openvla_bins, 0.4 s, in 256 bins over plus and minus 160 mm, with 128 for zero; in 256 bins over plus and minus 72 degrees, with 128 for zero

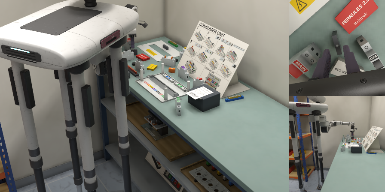R -74 -319 2574, 3 86 51, 9 50 -86, 27. Base. Camera 1077, -3 -87 -50

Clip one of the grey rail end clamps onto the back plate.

129 131 130 128 127 128 62 128 128 128
